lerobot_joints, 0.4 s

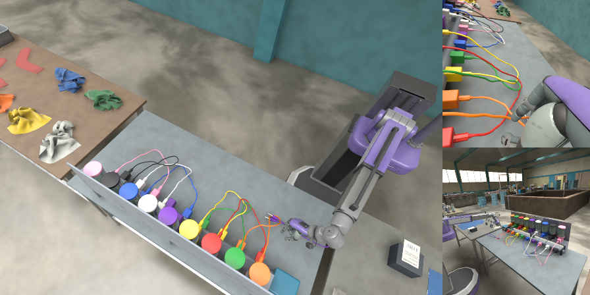R joints 6 86 226 -42 -84 127, 777 -218 174, 36 -20 -91, -52 -85 -2, 5, tips 15 31 122, 15 65 123, 7 36 87, -8 32 78, -18 32 70. Torso joints 704. Base. Camera 1223 -362 1309, -50 -26 -83, -54 84 6
{"j1.pos": 6.3, "j2.pos": 86.0, "j3.pos": 225.9, "j4.pos": -42.2, "j5.pos": -84.2, "j6.pos": 127.5, "grip.pos": 5, "thumb_x.pos": 15.2, "thumb_y.pos": 30.8, "thumb_z.pos": 122.0, "index_x.pos": 15.4, "index_y.pos": 64.6, "index_z.pos": 122.5, "middle_x.pos": 6.6, "middle_y.pos": 36.4, "middle_z.pos": 86.9, "ring_x.pos": -8.4, "ring_y.pos": 31.6, "ring_z.pos": 77.9, "little_x.pos": -18.3, "little_y.pos": 32.2, "little_z.pos": 70.1, "t1.pos": 703.6, "forward.pos": 0.0, "left.pos": 0.0, "turn_left.pos": 0.0}

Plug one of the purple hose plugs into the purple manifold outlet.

{"j1.pos": 6.0, "j2.pos": 83.0, "j3.pos": 224.3, "j4.pos": -31.5, "j5.pos": -104.0, "j6.pos": 148.4, "grip.pos": 5, "thumb_x.pos": 14.8, "thumb_y.pos": 30.1, "thumb_z.pos": 122.4, "index_x.pos": 15.4, "index_y.pos": 64.8, "index_z.pos": 122.6, "middle_x.pos": 6.6, "middle_y.pos": 36.5, "middle_z.pos": 87.0, "ring_x.pos": -8.4, "ring_y.pos": 31.0, "ring_z.pos": 76.9, "little_x.pos": -17.9, "little_y.pos": 32.4, "little_z.pos": 70.5, "t1.pos": 703.6, "forward.pos": 0.0, "left.pos": 0.0, "turn_left.pos": 0.0}
